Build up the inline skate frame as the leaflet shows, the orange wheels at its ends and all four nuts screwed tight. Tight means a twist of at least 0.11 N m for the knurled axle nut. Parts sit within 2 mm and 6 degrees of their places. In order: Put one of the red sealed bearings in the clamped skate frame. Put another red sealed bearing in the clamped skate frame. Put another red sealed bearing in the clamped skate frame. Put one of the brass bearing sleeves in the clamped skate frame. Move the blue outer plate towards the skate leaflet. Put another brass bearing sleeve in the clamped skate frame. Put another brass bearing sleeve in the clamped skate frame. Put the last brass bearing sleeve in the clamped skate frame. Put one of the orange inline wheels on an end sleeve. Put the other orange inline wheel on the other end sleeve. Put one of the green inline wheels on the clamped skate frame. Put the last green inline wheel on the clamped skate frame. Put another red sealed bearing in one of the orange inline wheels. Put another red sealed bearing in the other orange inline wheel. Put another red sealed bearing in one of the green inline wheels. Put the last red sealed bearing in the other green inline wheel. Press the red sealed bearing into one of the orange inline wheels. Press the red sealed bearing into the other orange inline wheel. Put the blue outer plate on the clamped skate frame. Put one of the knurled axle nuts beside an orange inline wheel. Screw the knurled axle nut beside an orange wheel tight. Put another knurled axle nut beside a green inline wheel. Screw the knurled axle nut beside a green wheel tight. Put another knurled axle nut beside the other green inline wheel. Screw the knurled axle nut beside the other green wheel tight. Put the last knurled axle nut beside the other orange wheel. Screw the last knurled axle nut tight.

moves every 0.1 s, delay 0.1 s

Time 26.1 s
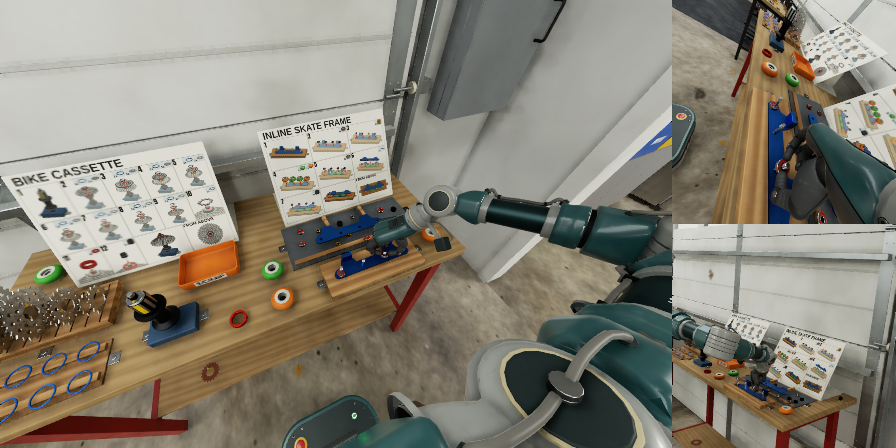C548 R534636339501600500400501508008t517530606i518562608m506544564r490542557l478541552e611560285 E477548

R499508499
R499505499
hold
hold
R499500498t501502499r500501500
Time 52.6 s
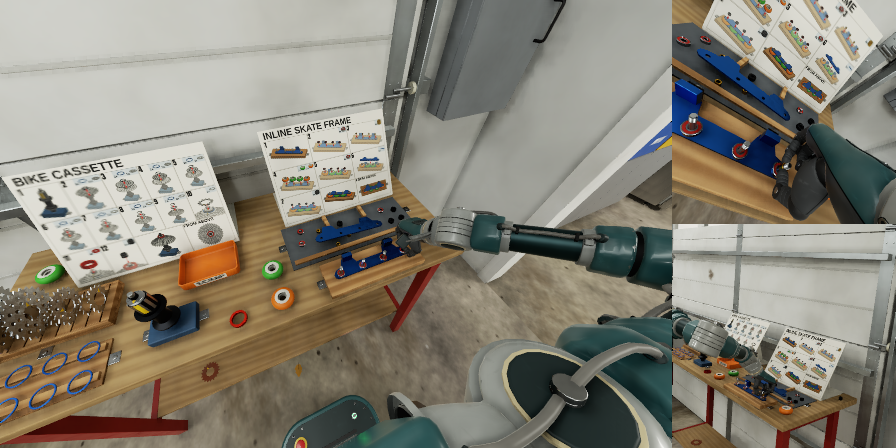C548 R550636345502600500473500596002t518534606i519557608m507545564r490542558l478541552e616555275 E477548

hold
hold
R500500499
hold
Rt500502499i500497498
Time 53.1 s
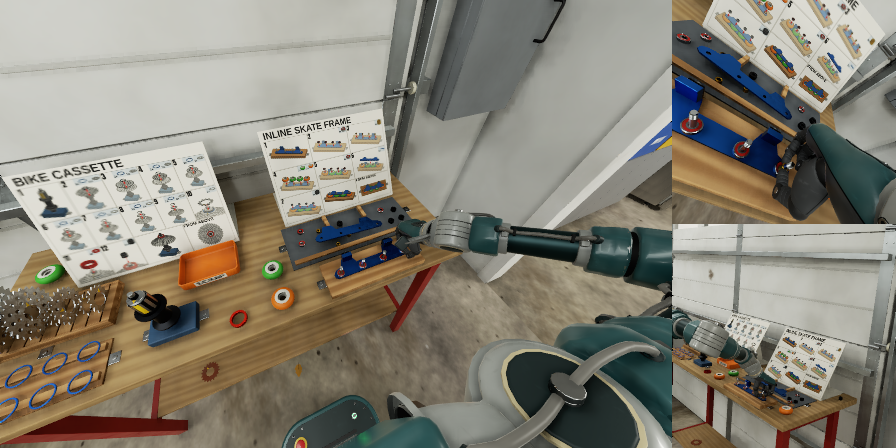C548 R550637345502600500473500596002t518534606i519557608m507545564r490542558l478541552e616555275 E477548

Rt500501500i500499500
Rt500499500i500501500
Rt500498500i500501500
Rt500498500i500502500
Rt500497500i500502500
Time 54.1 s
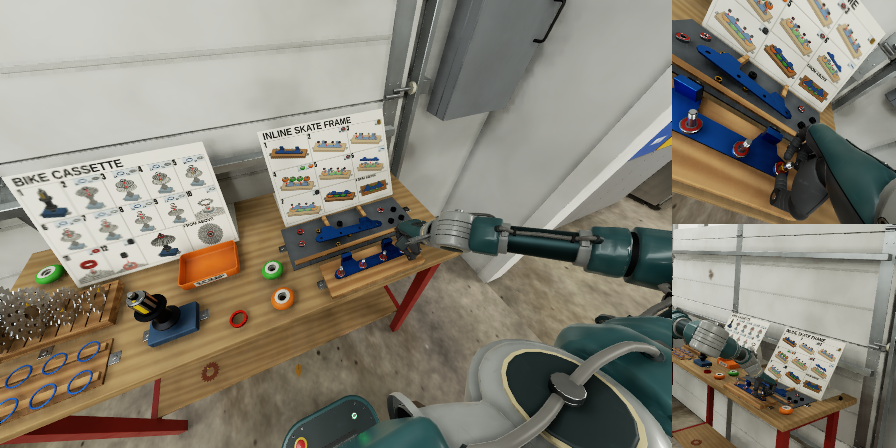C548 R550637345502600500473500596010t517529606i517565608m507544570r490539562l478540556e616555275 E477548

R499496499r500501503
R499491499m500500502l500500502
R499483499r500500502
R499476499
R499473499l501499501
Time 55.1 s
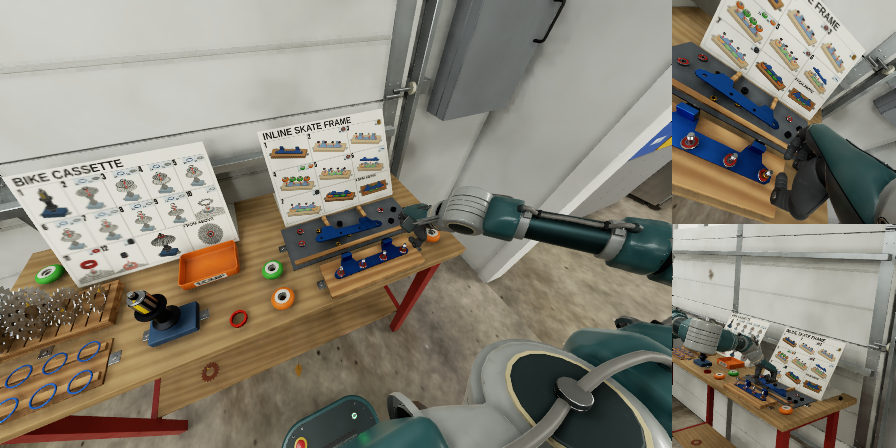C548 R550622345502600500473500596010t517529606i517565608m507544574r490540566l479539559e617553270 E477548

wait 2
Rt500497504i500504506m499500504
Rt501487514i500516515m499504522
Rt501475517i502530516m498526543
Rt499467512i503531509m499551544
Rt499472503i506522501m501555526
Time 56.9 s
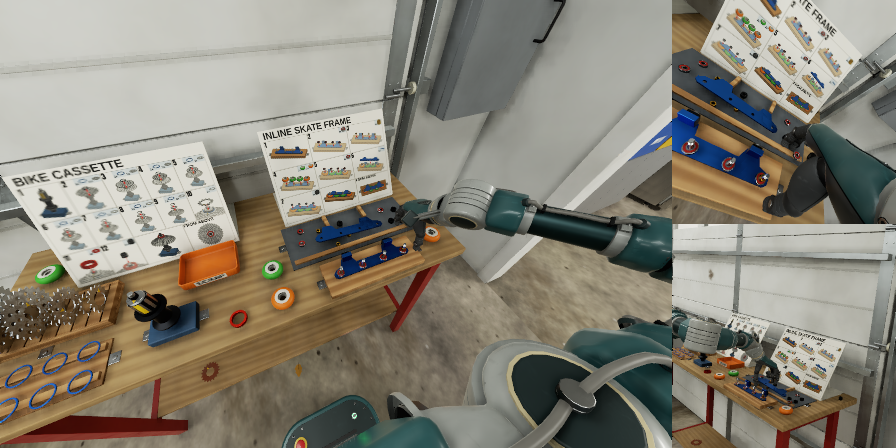C548 R548619346501600500472500596071t515506624i524589626m506593625r490540566l479539559e617553271 E477548

R483498508500499501500t500514500i500489500m500488500
R479499511500498501500t500507500i500489500m500488500
R476499514500498501500t500504500i500495500m500489500
R471500515499498502500t500502500i500496500m500495500
R468500516499498502500t500503500m500496500
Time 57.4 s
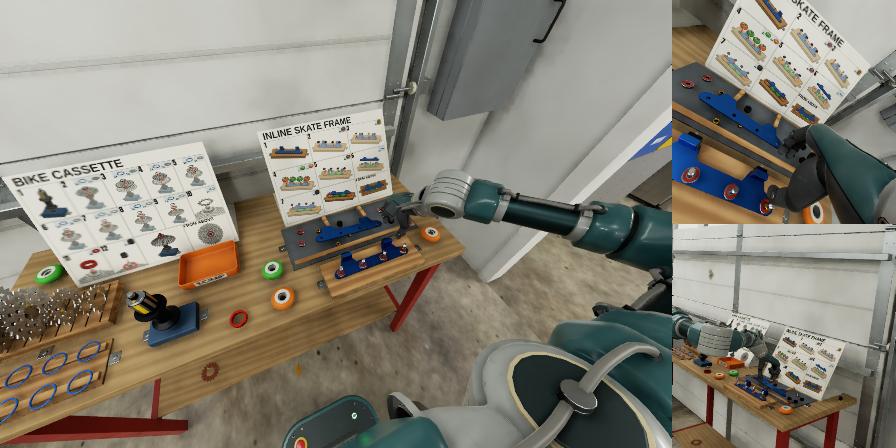C548 R539618352499600499470500595045t515517625i524576625m506577625r490540566l479539559e614556280 E477548

R467499517500497502500t500502500i500497500
R467499518500497502500t500506499i500496499m500496499r500500497l500500498
R469502517500497502500t500501500i501500500m500499500r500501500l500500501
R471506515500497502500i500502500m500501500l500500501
R475513512e484508520
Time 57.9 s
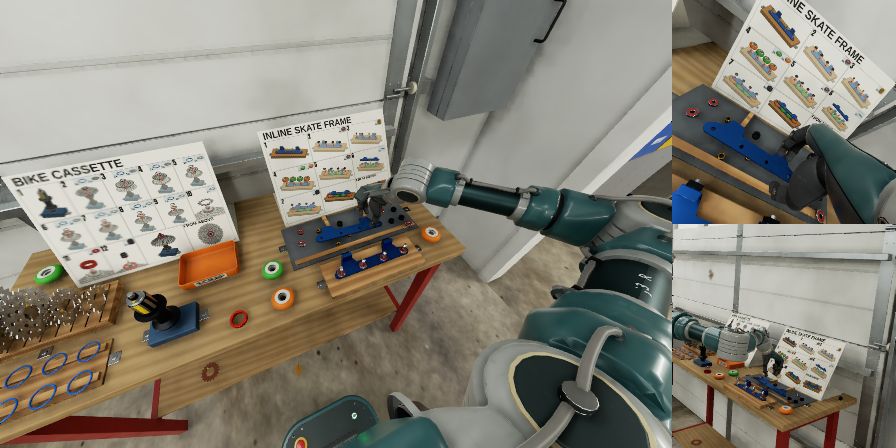C548 R522619361495600498465500594037t515521624i524573625m506573625r490540565l479539559e605563295 E477548

R479521510500499501500m500501500e485509517
R484526508500499501500t500499500e486509514
R488527505500499501500
R493520503501499501500
R496512500
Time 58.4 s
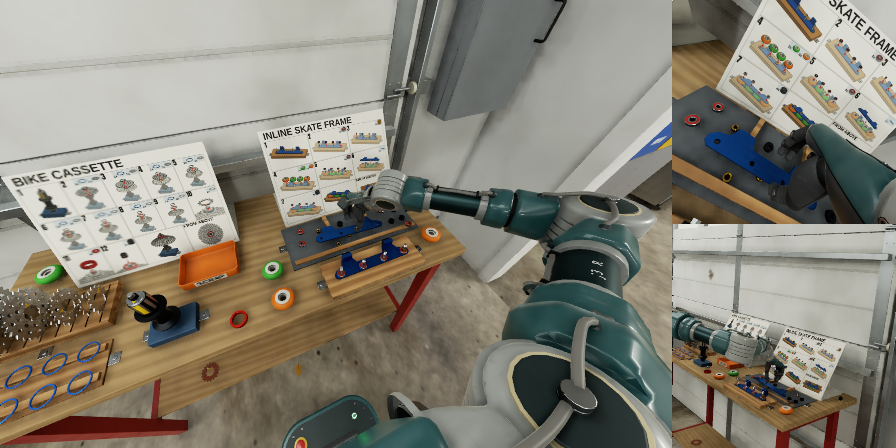C549 R513632366493600497462500593040t515519624i524575625m506575625r490541566l479539560e597568304 E477548

R498505499
R499501499501500500500
hold
hold
R499503498
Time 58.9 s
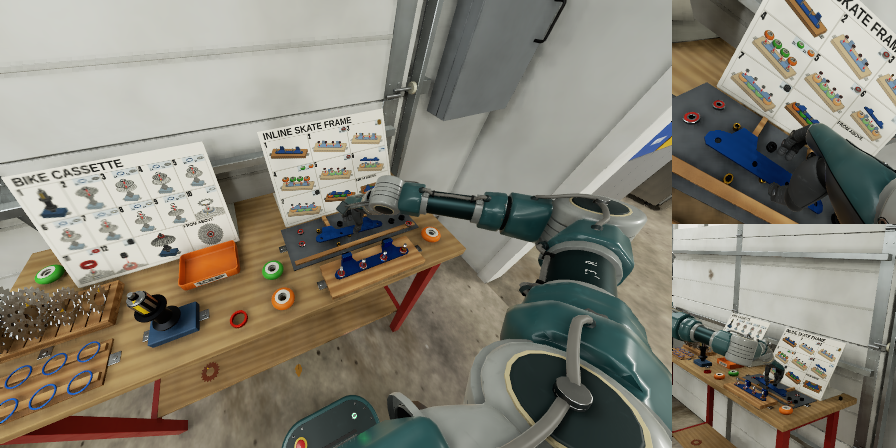C548 R513633367493600498462499593040t515519624i524575625m506575625r490541566l479539560e596569305 E477548

R498506498
R498509498
R499509498
R499508498
R499505499
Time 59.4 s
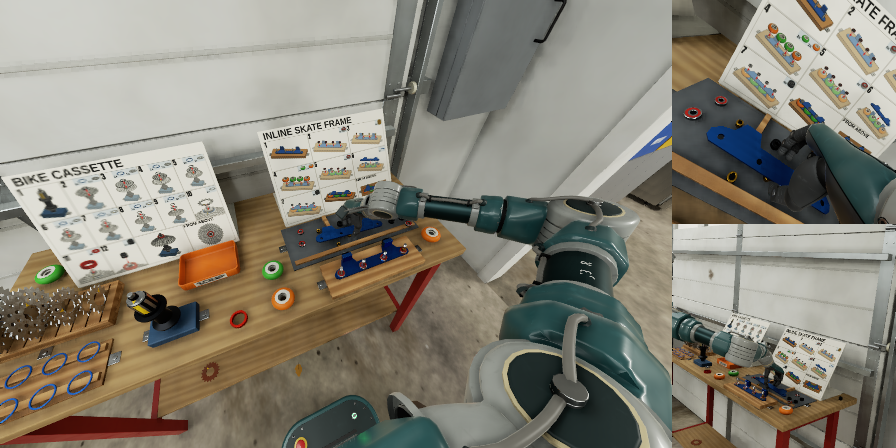C548 R513638366493600498462499593040t515519624i524575625m506575625r490541566l479539560e595571305 E477548

hold
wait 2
Rt500505500i500495500m500495500
hold
Rt500505500i500495500m500495500
Rt500499500i500495500m500495500
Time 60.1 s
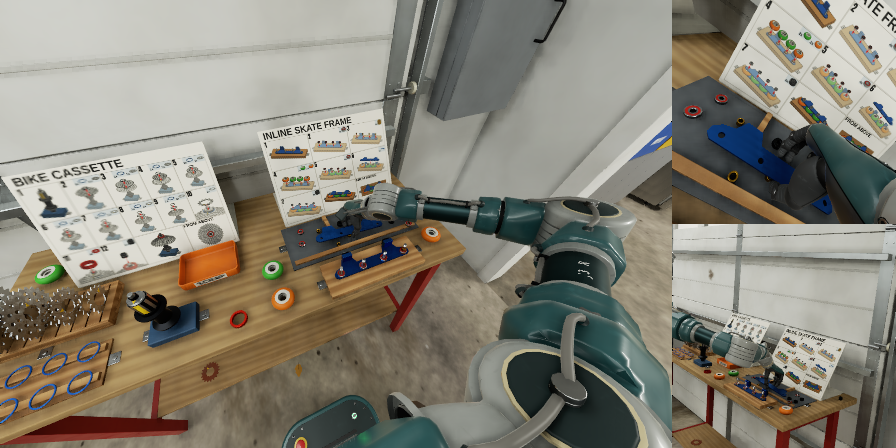C548 R513638366493600498462499593033t515522625i524571625m506571625r490541566l479539560e595571305 E477548

Rt500499500i500496500m500495500
Ri500495500m500498500
Rt500506499i500500499l500500499
Rt501512498i500499499m500499499r500500498l500500498
Rt501515497i499498499m500497498r500500497l501500497
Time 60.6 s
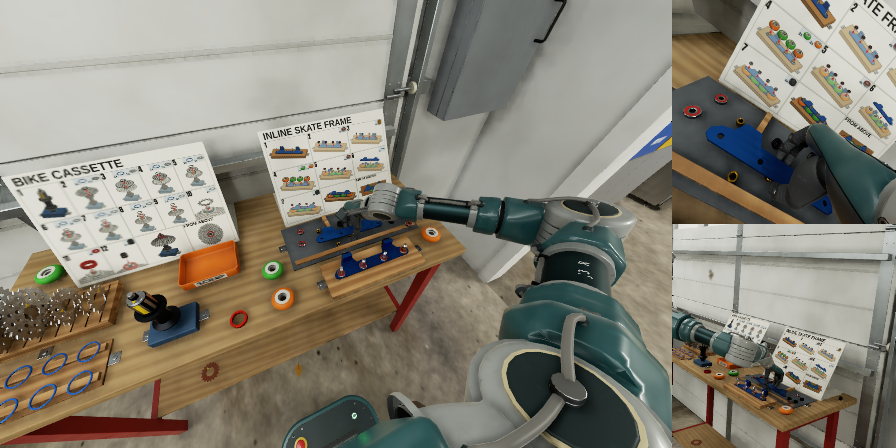C549 R513638366493600498462499593030t515521625i524566625m506567625r490541566l479539560e595571305 E477548

Rt501513497i499496499m500496498
Ri499495499m499495498r500500497l501501497
R499499500501500501500r500500497
R499498500l500500498
R500496499m500495499r499500497l500500498
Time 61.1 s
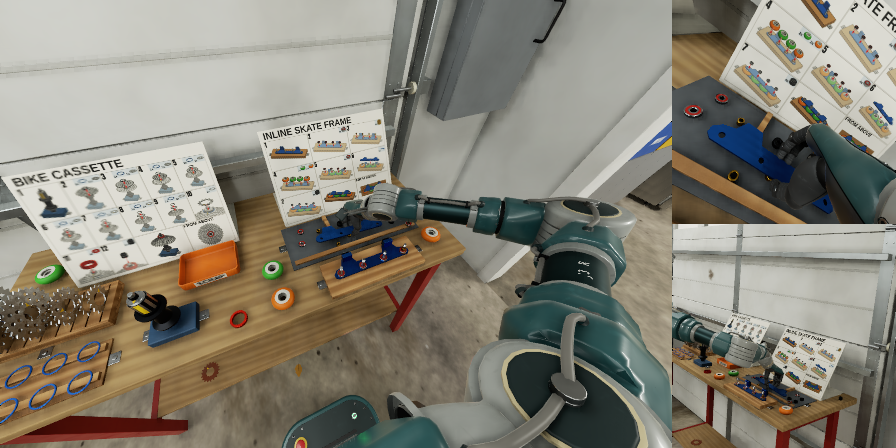C548 R513639366493600498462499593028t515524624i523567625m506567625r491541561l479540555e595571305 E477548

R499493499
R499485499501500497500r500501497l500501498
R498477498502500493500
R498477498502500492500
R498487499t501511498r499501498l500501499
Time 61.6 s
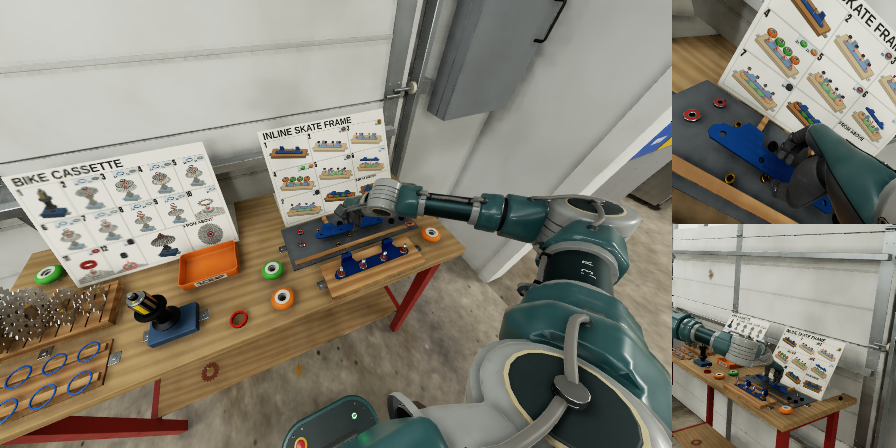C549 R512632366498600500462499593027t515525624i523567625m506567625r490541558l479541552e595569306 E477548

R499496499
hold
hold
hold
hold
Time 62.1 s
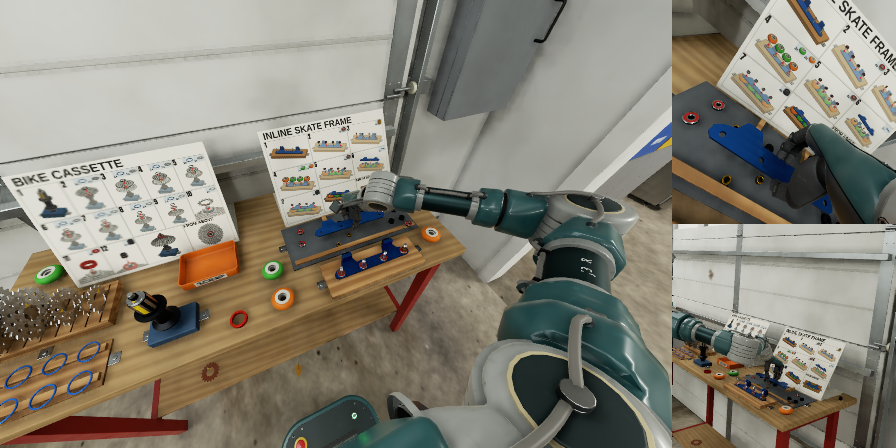C549 R512630366501600501462500593028t515525624i523567625m506567625r490542556l478542551e594569306 E477548

hold
hold
R500500502500499500500
R501500507501497500500
R502500514501494500500
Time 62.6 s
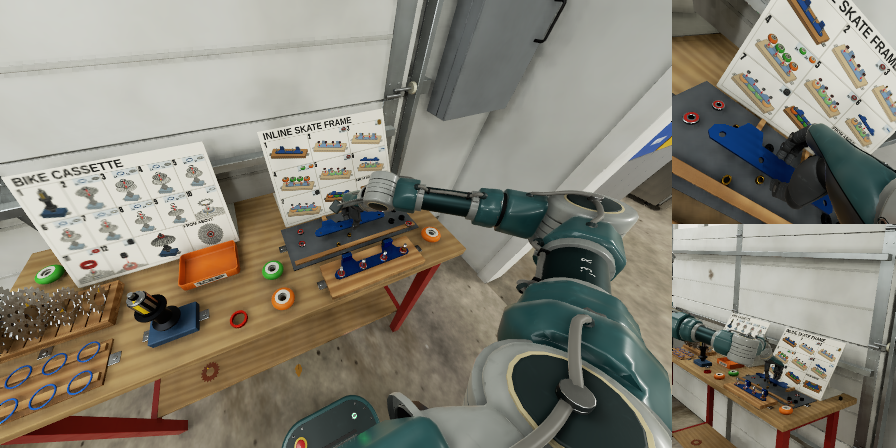C548 R513630367501600501462500592028t515525624i523567625m506567625r490542556l478542551e594569306 E477548

R503501520501492500500
R504504523500490500500
R504506524501490501500
R504505521501492501500
R503505516501494500500
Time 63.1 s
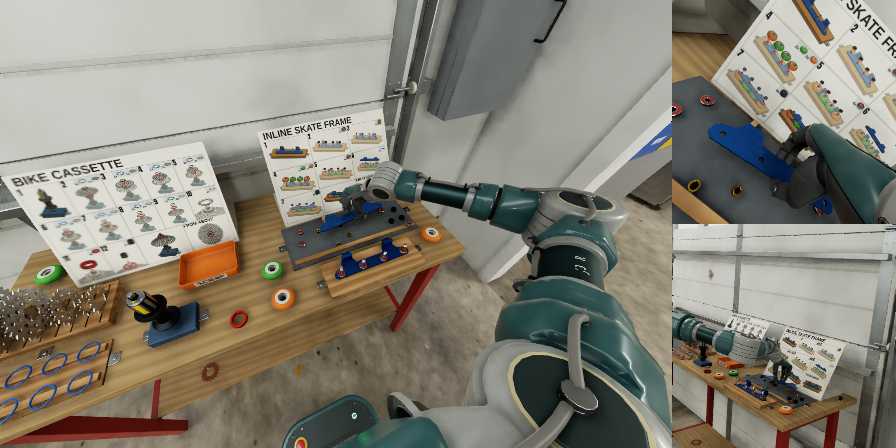C549 R515633379500600501447499585028t515525624i523567625m506567625r490542556l478542551e592570308 E477548

R502506509501496500500
R501507504501497500500
R500506501
R499505499
R499504498
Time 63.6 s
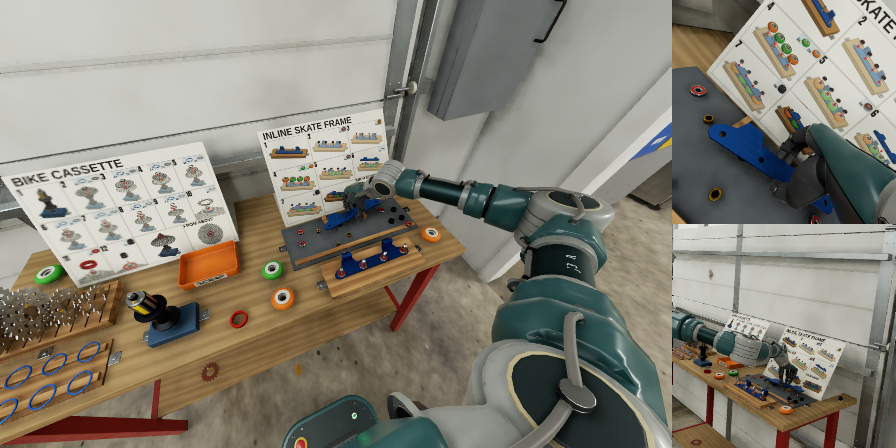C549 R516636383500600502442498582028t515525624i523567625m506567625r490542556l478542551e591571309 E477548

hold
R500501499
hold
hold
hold
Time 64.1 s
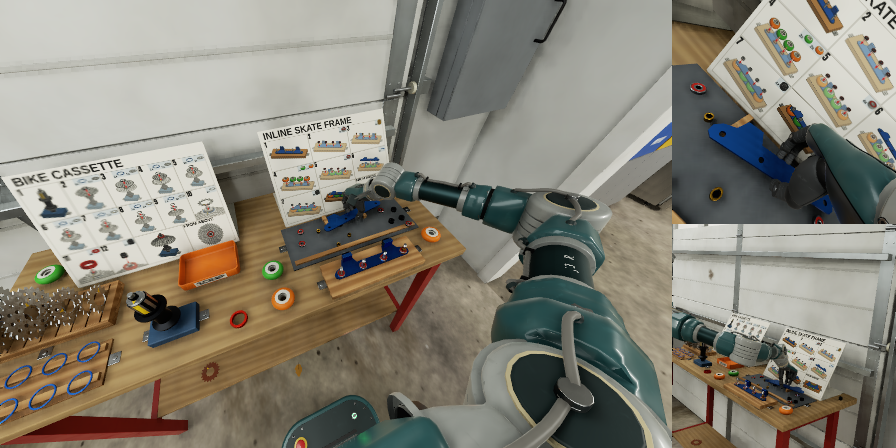C548 R516637383500600502442498582027t515524624i523567625m506567625r490542556l478542551e590571309 E477548

R499500499499501499500t500506499i500497500m500497499e498498502
R499499499498501499500t499500500i500500501m500499500e498495503
R499496499t500499500i500501500m500501500e499496502
R500491498t500499500i500502499m500502500
R499482496t500498500i500503499m500503500
R498476492t500497500i500504500m500505500r500500501l500500501
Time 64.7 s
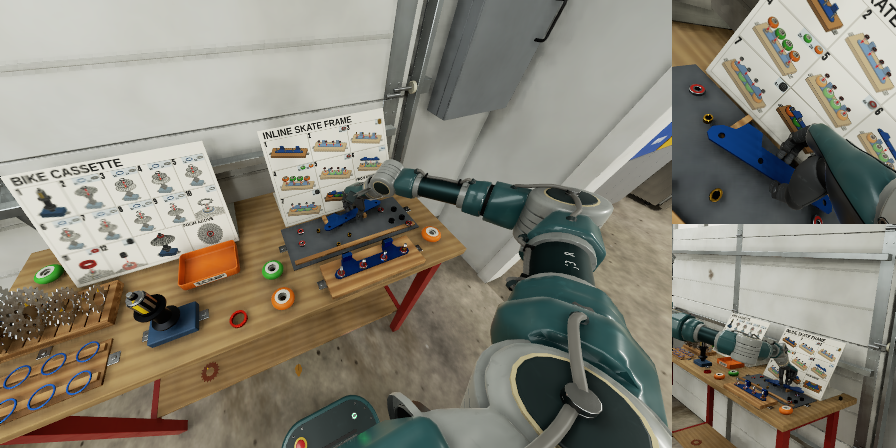C549 R516635383501600500443500582031t515523624i523569625m506569625r490542556l478542551e591569310 E477548

R496479484t500495500i500506501m500506500r500500503
R495485477500499500500m500505500r500499503l501497503
R493493473i500503500r500498507l500499503
R494500474500499500500l500499502
R495505480l500500502
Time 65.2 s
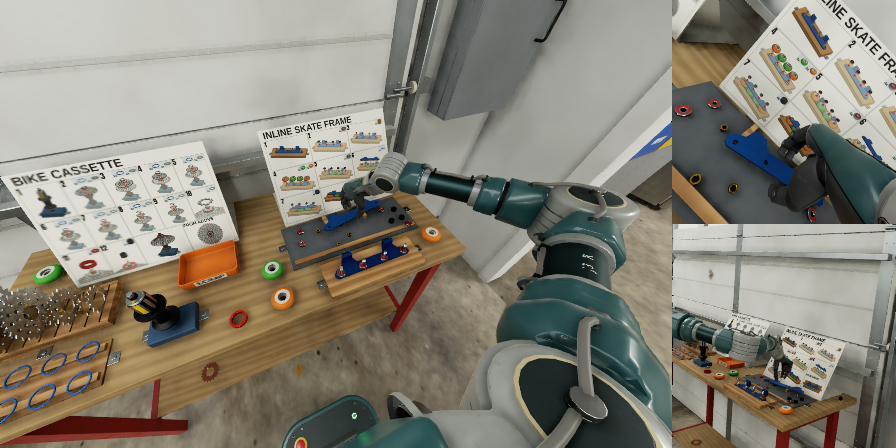C549 R514627375501600501443500582042t515518624i523575626m506576625r490541560l478540554e594567307 E477548

R497506489r500500502
R499504495r500500502l501500502
hold
Rl500500502
Rl500500502
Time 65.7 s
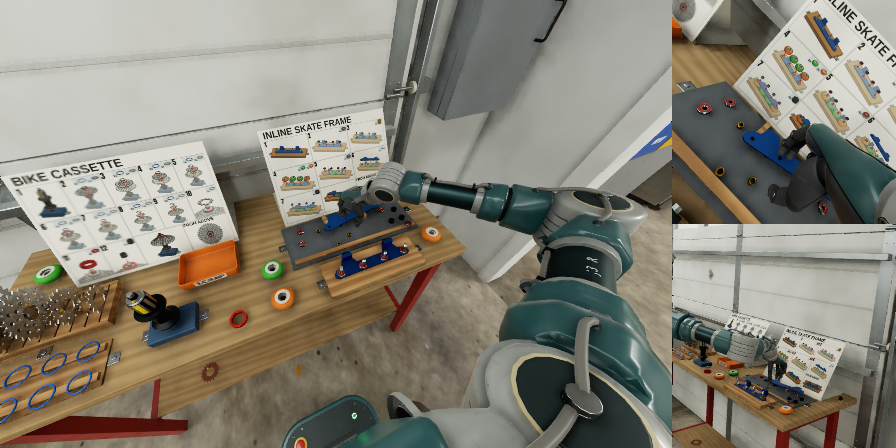C548 R513629369501600501442500581043t515517624i523576625m506576625r490540566l478540558e595567306 E477548

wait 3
Rl501499501
hold
hold
Ri500502500m500499500
Rt500493501i498509502m499490495
Rt500483501i495520501m499477480
Rt501475499i495522499m500471461
Rt501478497i494519496m501480457
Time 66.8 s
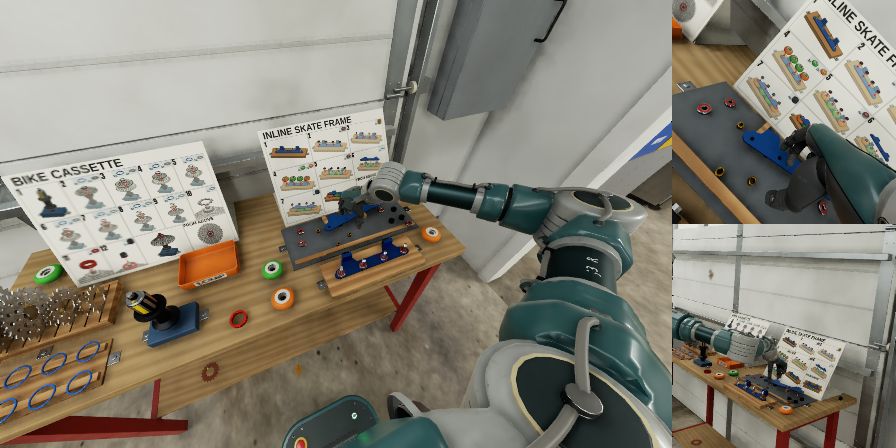C548 R513629369501600501442500581057t515501625i519595627m505551603r490540566l479539560e595567306 E477548

Rm501492476
Rt500494499m500499489
Rm500500496
hold
hold
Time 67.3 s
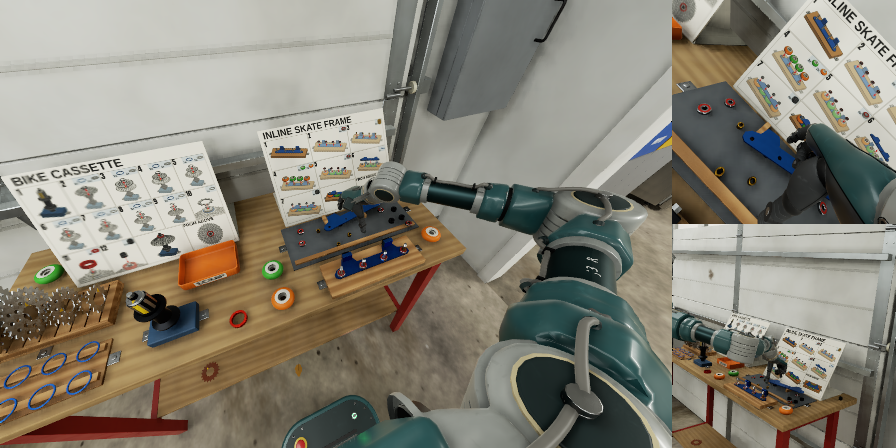C548 R513629369501600501442500581072t515488623i515606623m506543574r490540566l479539560e595567306 E477548

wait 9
R499494499t500509501i500489502
R499490499t500514501i500483500
R498489499t500514499i500483494
R497492498t500512494i500486487
R495495498t500512487i501489485
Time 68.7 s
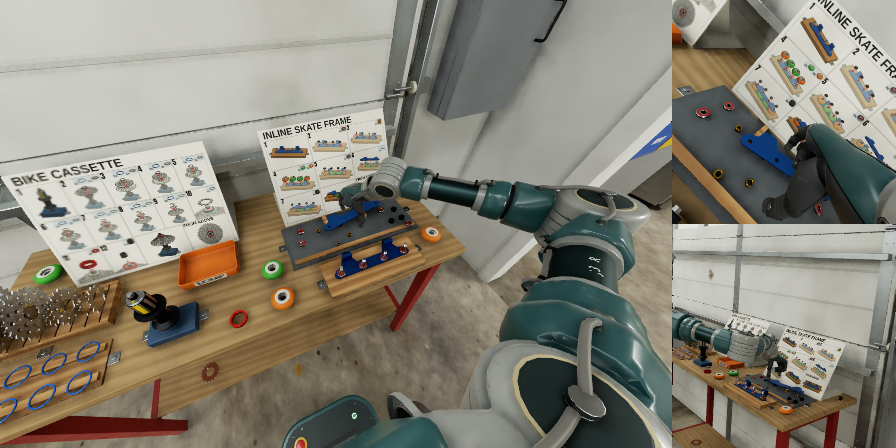C548 R512626370501600501442500581046t515503623i515586620m506543574r490540566l479539560e595567306 E477548

R494498498t500511485i501490490
R493499498t501510489i501490496
R492499498t501512494i501490499
R490499498t501510498i501495500
R488499497t501510499i501495500
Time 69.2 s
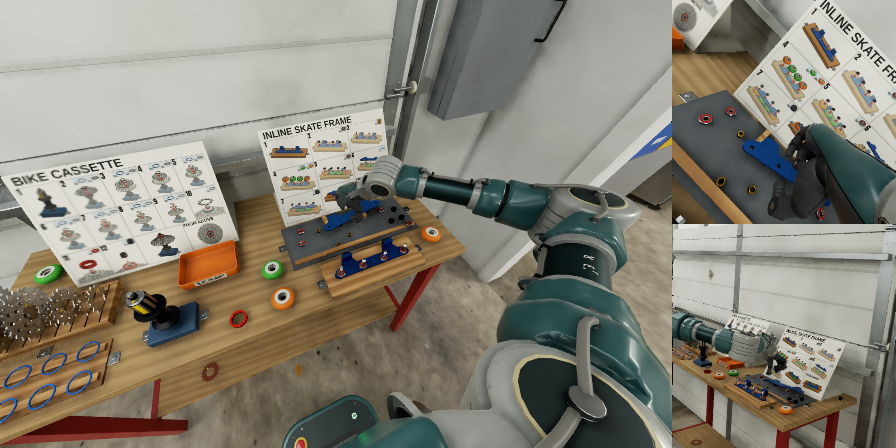C548 R509625369501600501442500581019t517522607i517568608m506543574r490540566l479539560e594567307 E477548

R487499497t500497499i500498499l500500499
R486499497t500495500i500498500l500501500
R484500497t500500501i500498500
R483500497t500503500
R482500497t500504500i500499500
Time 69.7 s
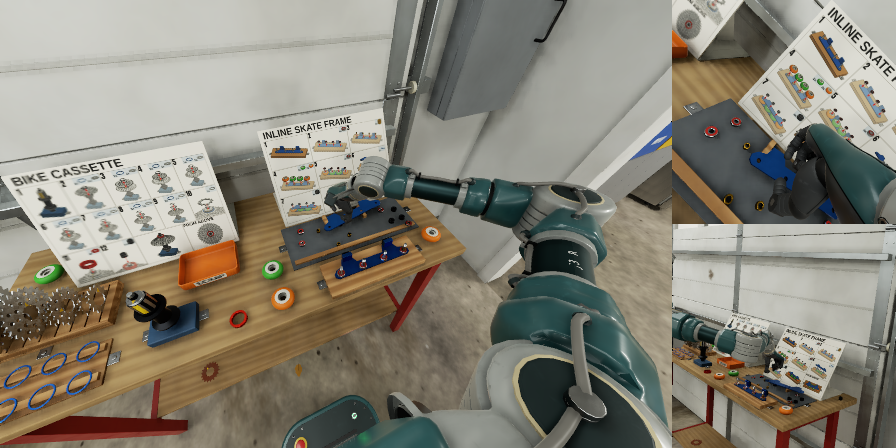C549 R501625368501600501442500581014t517525607i518565608m506543574r490540566l479540560e588569312 E477548

R483499497t500501500i500499500l500499500e488499509
R484499497t500502499i500497499m500500499r500501499l500500499
R485499497t500502500i500499500m500501500r500501500l500499500
R486500496t500501500i500499500
R487500497t501502500i500501500m500500501
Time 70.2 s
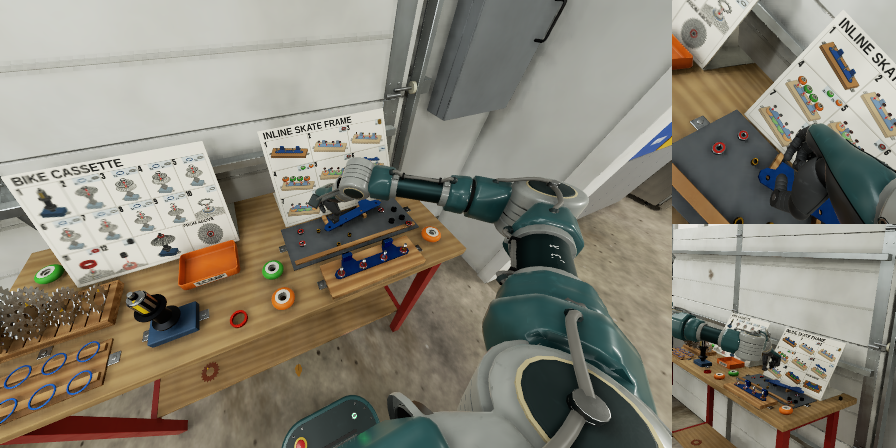C549 R494625368501600501442500581011t517528606i518563608m506544574r490540566l478539559e584569315 E477548

R488501497i500501500l501500500
R490505498
R491512498
R493520498
R495525498
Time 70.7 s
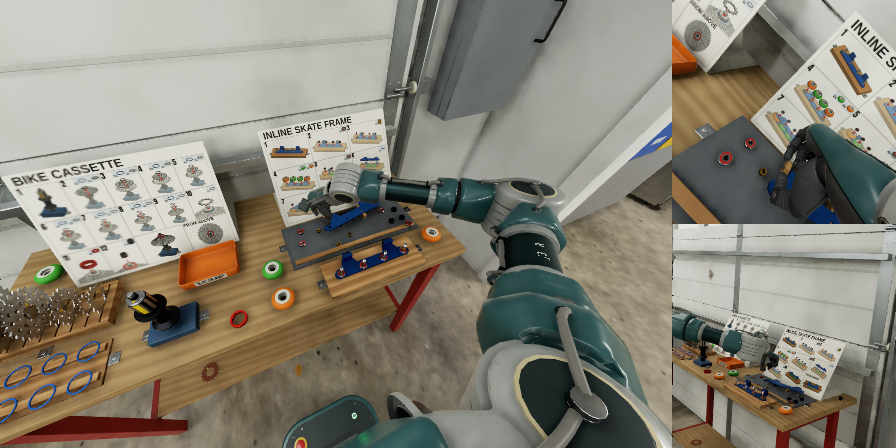C549 R488629367501600500442500581009t518530606i518564608m506543575r490541566l479539560e580571318 E477548

R496525498
R497519498
R498512498
R499505498
hold
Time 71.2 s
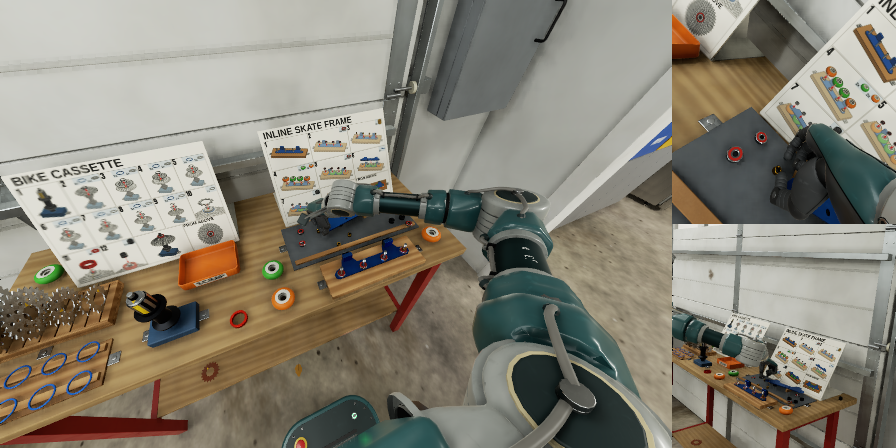C549 R487639367501600501442500581009t518530606i518564608m506543575r490541566l479539560e577576318 E477548

hold
R499503499
R499506499500500499500
R499508499
R500507499
R500505499
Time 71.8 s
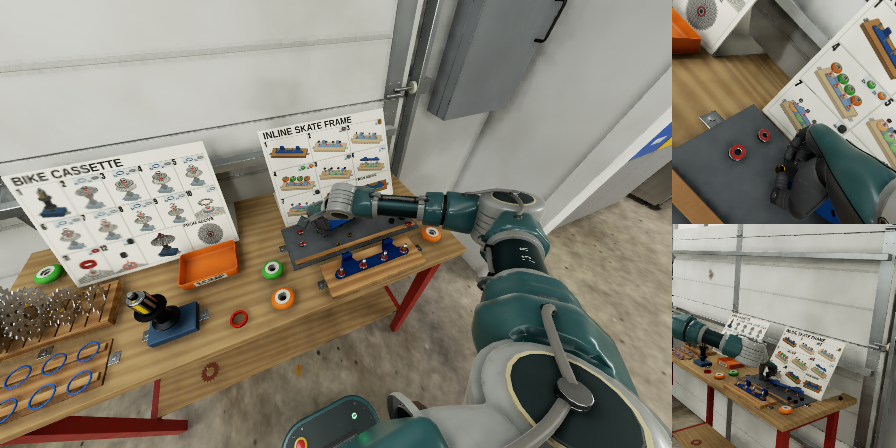C549 R487642367502600501442501581009t518530606i518564608m506543575r490541566l479539560e576578318 E477548

R500503499
R499502498
hold
hold
R500499499
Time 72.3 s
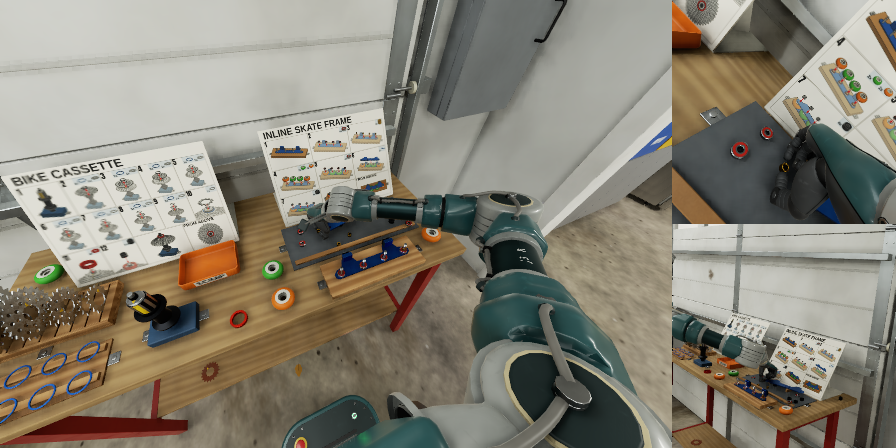C549 R487643367502600501442500581009t518530606i518564608m506543575r490541566l479539560e576578318 E477548

Rt500502500i500497500
Rt500505500i501495500
hold
Ri501495500
Ri500495500
Rt500497500i499500500
Rt500500498i500499498m500500498r500500499l500500499
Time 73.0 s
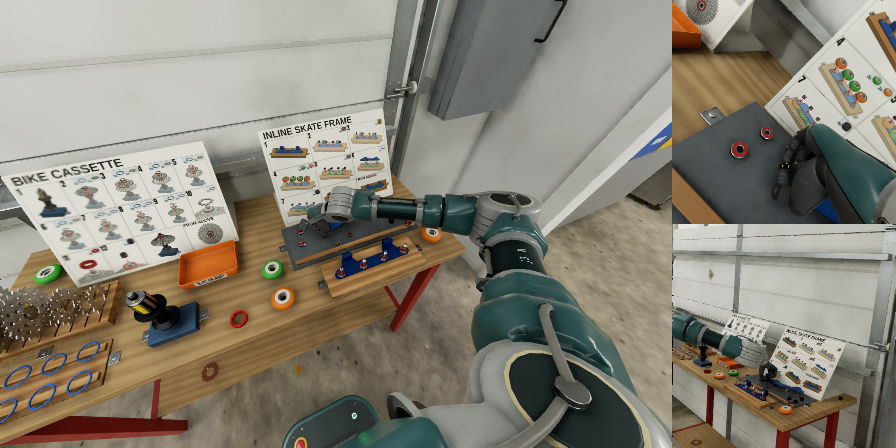C549 R487643367502600501442500581002t518534606i519558608m506543574r490541566l479539560e576578318 E477548

Rt500502498i500498498m500500497r500500497l500500497
Rt500504499i501496499m500500497l501500497
Rm500500497r500500497
Rm500500497r500500497l501501497
R500495499t500504499i500496498m500500497
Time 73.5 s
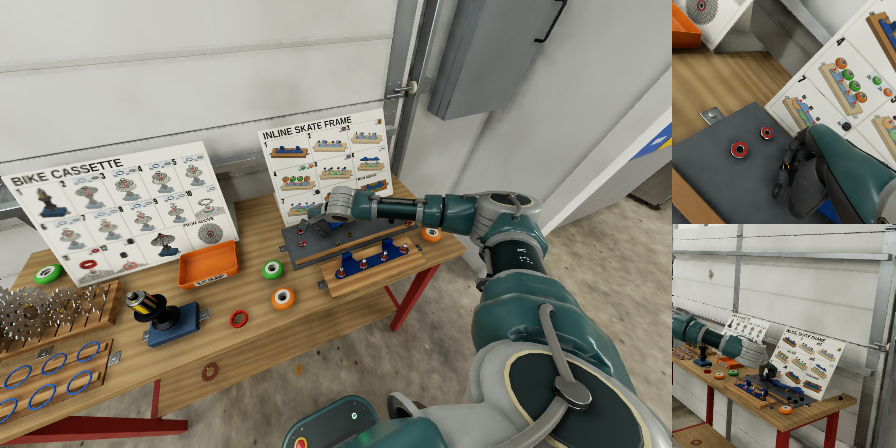C549 R487643367502600501442500581001t518534606i519557608m506543571r490540563l479539557e576578318 E477548

R500489498500499500500m500500497r500500497l500500498
R502478493500497500500m500500497r500501497l500501498
R505470485500495500500e514483496
R510467474500491500500m500501498
R515471464500487500500
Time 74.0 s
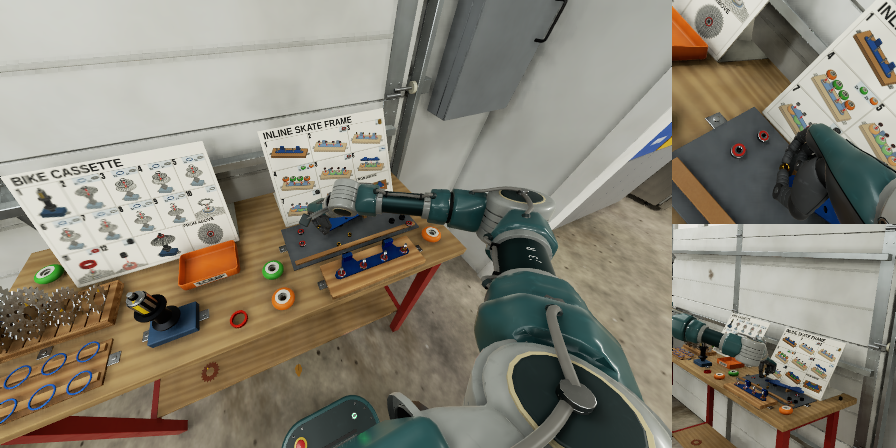C549 R489634363501600501438500578001t517534606i518557608m506544566r490541559l479541553e582572316 E477548

R519480454499484500500m500501499r500501499l500501499
R521489448499481500500
R522496446499480500500
R521499448500481500500
R517503457500484500500
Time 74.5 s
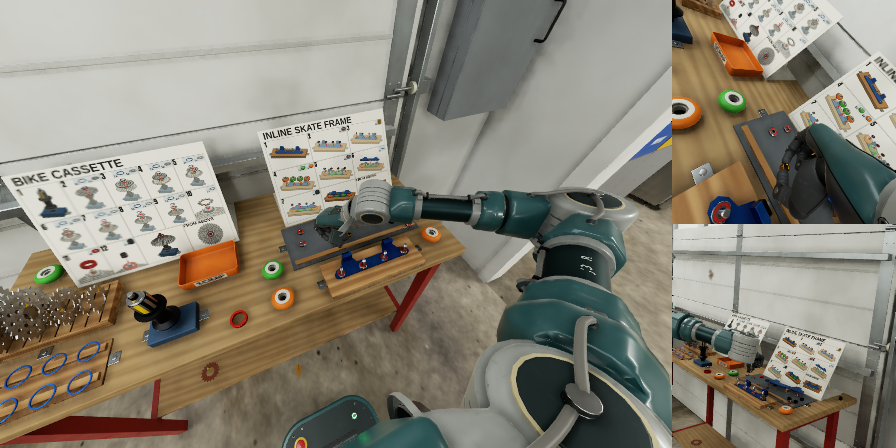C548 R498627341501600501419500558002t517534606i518557608m506545565r490542558l478542552e596567306 E477548

R513506466499488500500
R508508479499492500500
R504508488499496500500
R501505494
hold
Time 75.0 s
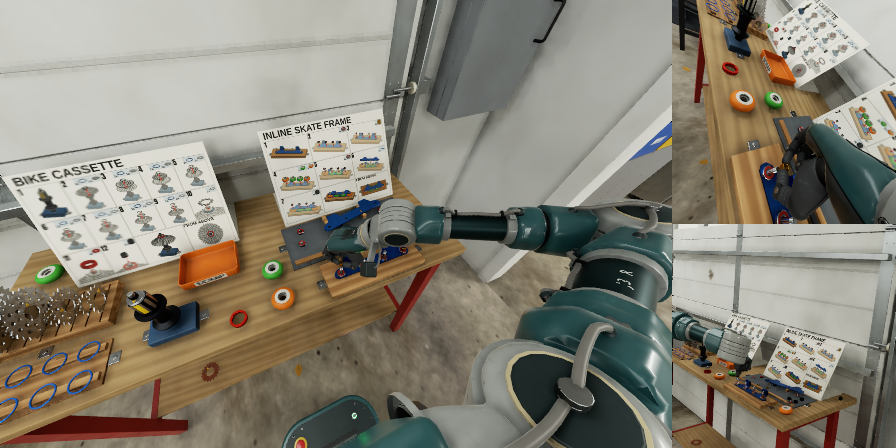C548 R504629327501600501409500542002t517534606i518557608m506545565r490542558l478542552e603565297 E477548

R499500499
hold
hold
R499500499
R499501499
R499503499
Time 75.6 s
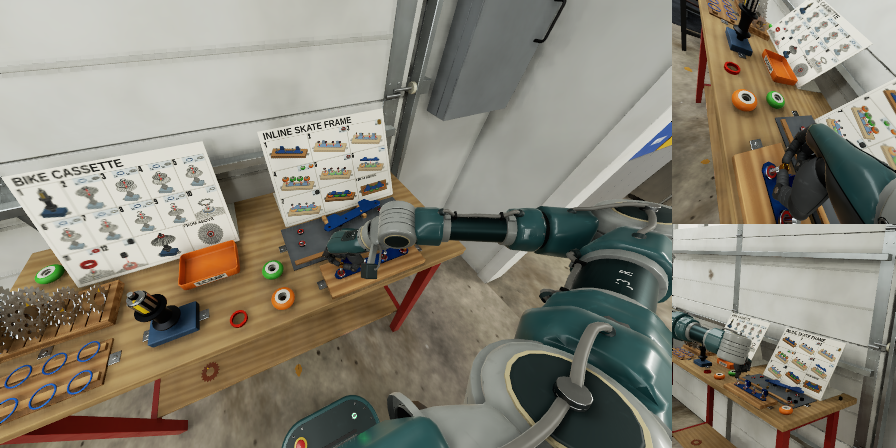C548 R504630326501600500409501541002t517534606i518557608m506545565r490542558l478542552e603565297 E477548

R499504498
R499505498
R499506498
R499507499
R499509499
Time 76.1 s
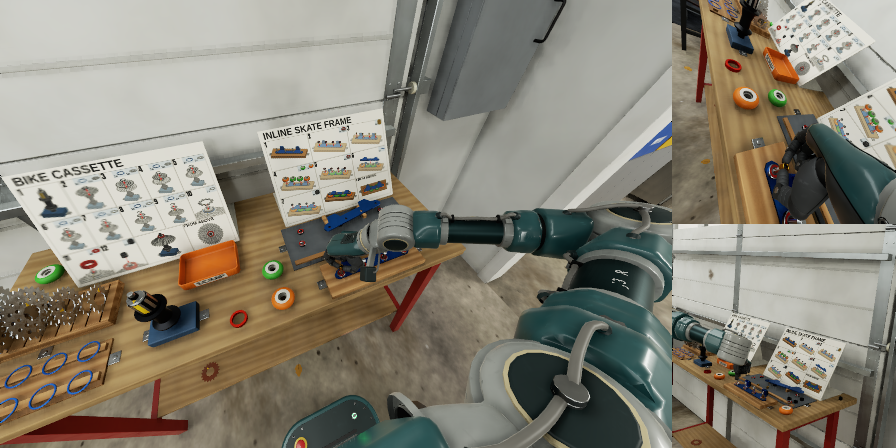C548 R504633326501600500409501541002t517534606i518557608m506545565r490542558l478542552e603566297 E477548

R500510499
R500510499
R499507499
R499504499
hold
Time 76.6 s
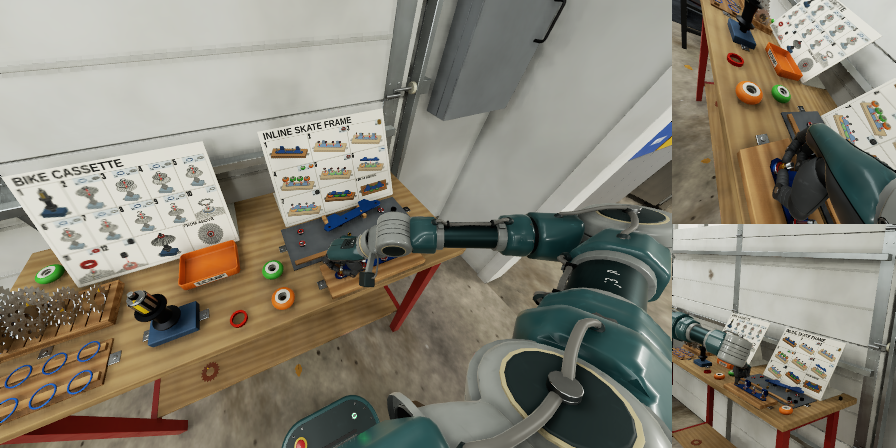C548 R504637326501600500409501541002t517534606i518557608m506545565r490542558l478542552e602568298 E477548

hold
hold
Rt500502499i500498499
Rt500501500i500499500
Rt500499500i500501500
Rt500498500i500502500
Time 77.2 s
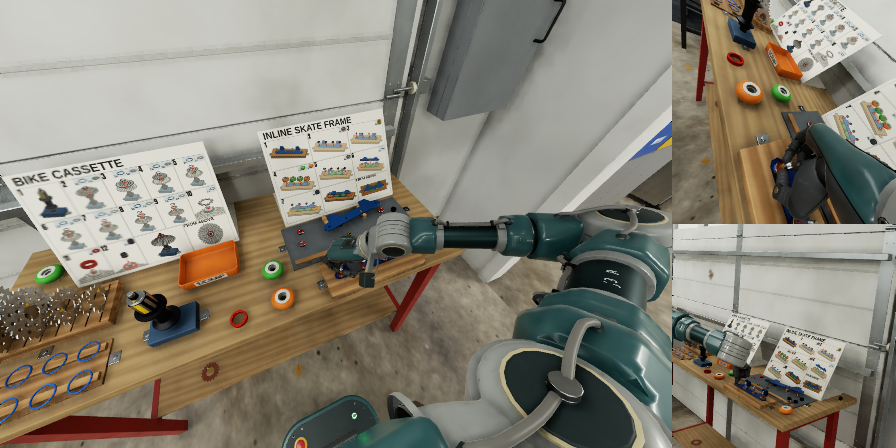C548 R504637326501600500409501541002t517534606i518557608m506545565r490542558l478542552e602568298 E477548

Rt500497500i500503499
Rt500497501i500503500
Rt500496500i499505500m500499503r500499502l500499502
Rt500498499m500499506r500497503l500500503
Rt500500499m500499507r500499506l500498505
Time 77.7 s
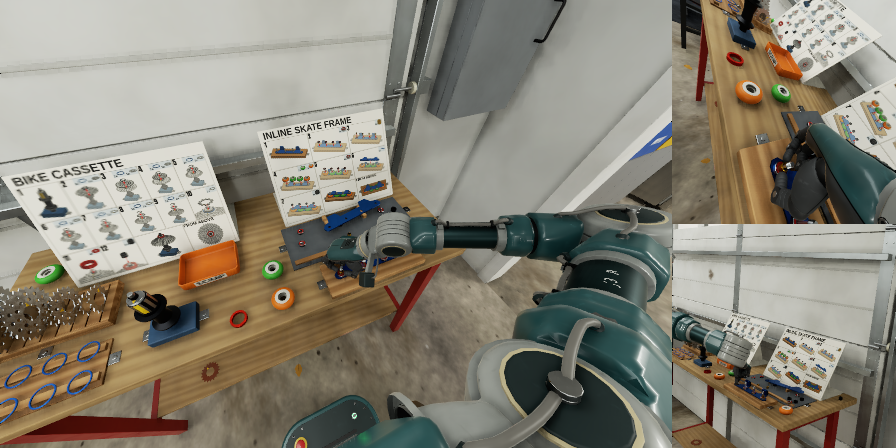C548 R504637326501600500409501541009t517529607i518563608m506544567r490541559l478541553e602568298 E477548

R500500499t500501500i500501500m500500505r500500505l500500503
R500497499m500500503l500500502
R500492499m500500502r500500502l500500502
R499485499500499500500r500500502
R499477499e503489498
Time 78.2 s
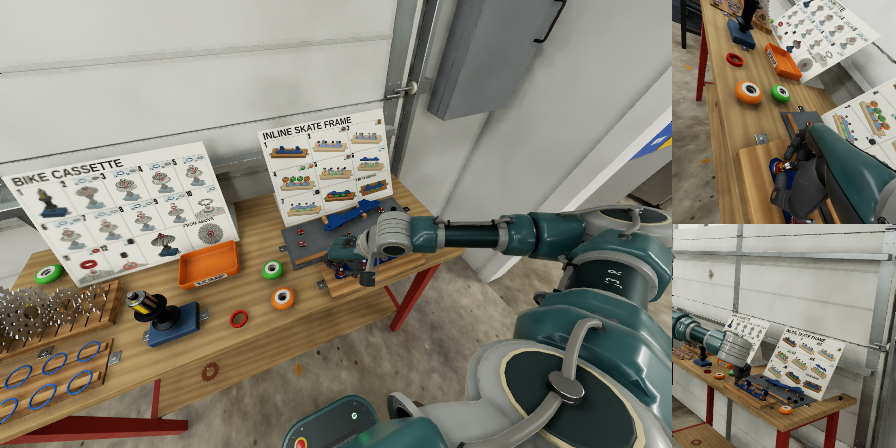C548 R504636326501600500409501541009t518529606i518564608m506543573r490540565l478540557e603567298 E477548

R500477505500497500500l501499501
R502484514500494499500l501499501
R505494526500489499500
R507499538500484500500
R508504548500480501500
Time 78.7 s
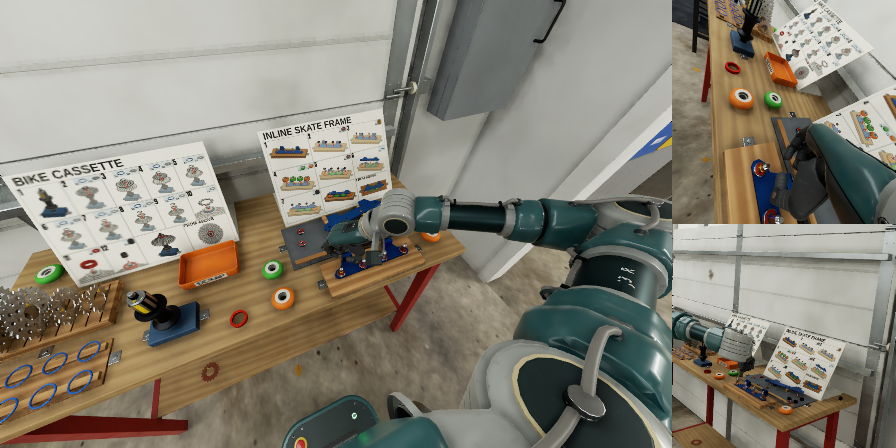C548 R506628335501600500405501530009t518529606i518564608m506543574r490540566l479539559e602564300 E477548

R509511555500477501500
R509518551500478500500
R507522542501482500500
R505521528501487500500
R503515516501492500500
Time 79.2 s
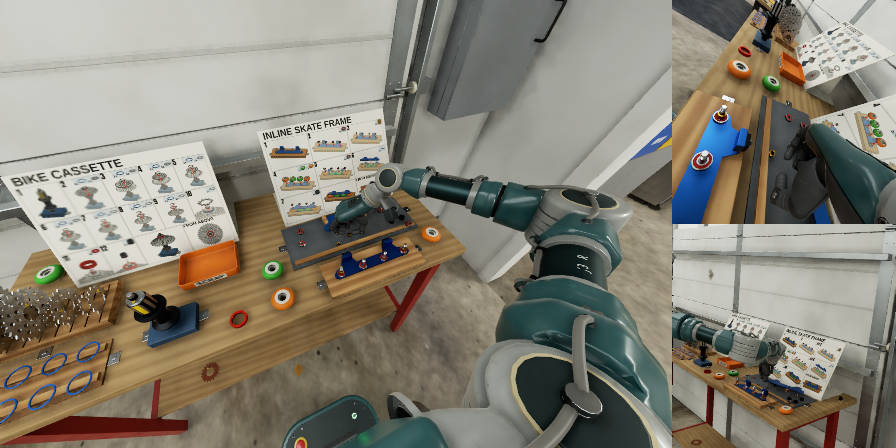C549 R510635358501600499400501497009t518529606i518564608m506543574r490540566l479539559e592569308 E477548

R502509507
R501503502501499500500
hold
hold
hold
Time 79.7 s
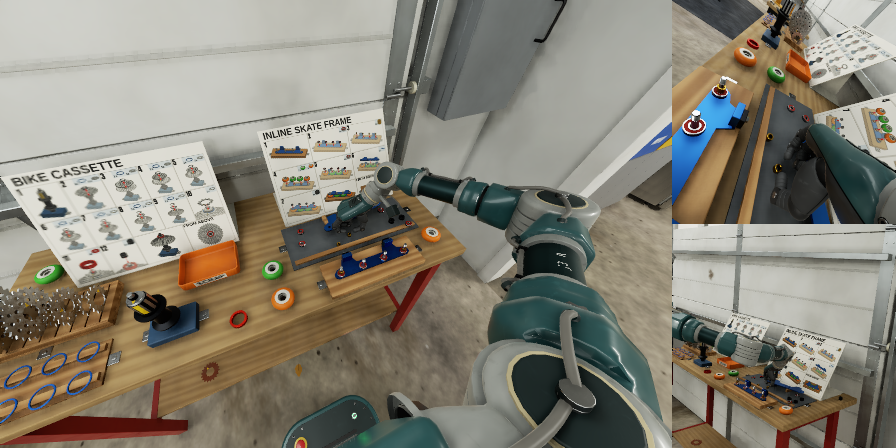C549 R511639363500600500401500490009t518529606i518564608m506543574r490540566l479539559e588572311 E477548

R499503498
R499506498
R499508499
R499507499
R500505499
R500504499
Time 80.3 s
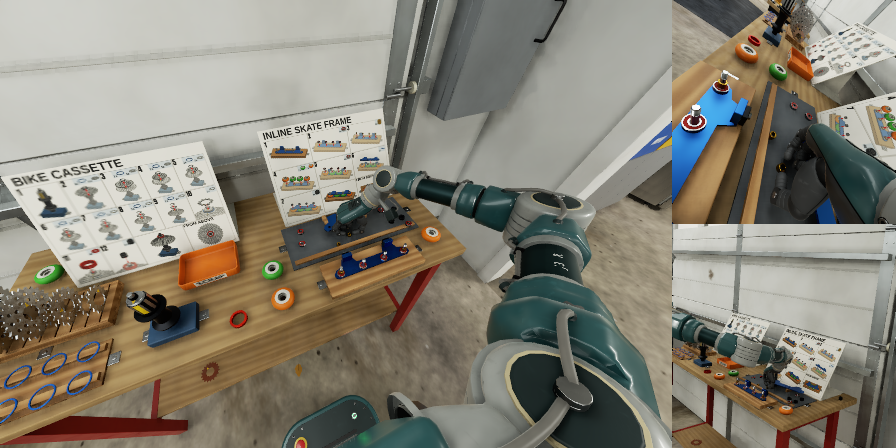C549 R511642363500600500401500490009t518529606i518564608m506543574r490540566l479539559e588573311 E477548

hold
hold
hold
Rt500505500i500495500
hold
Ri501495500
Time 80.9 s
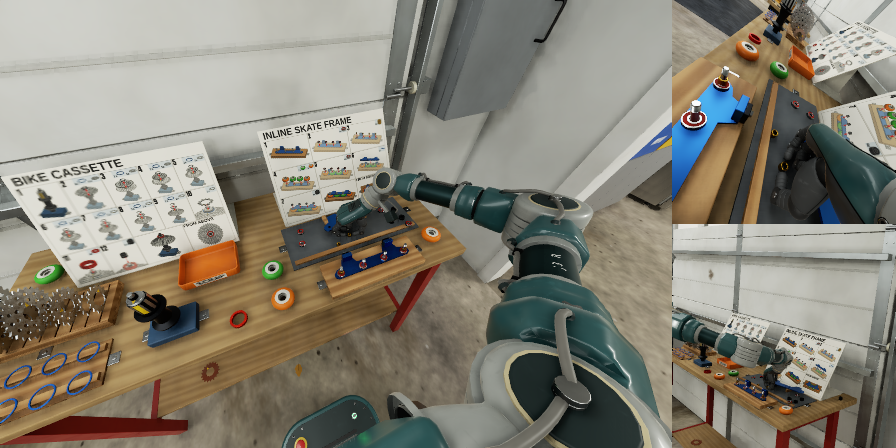C549 R511644363500600500401500490006t518532606i518562608m506543574r490540566l479539559e587574311 E477548

Rt500502500i501495500
Ri501495500
Rt500498499i500499499
Rt500501498i500498498m500500498r500500497l500500498
Rm500500497
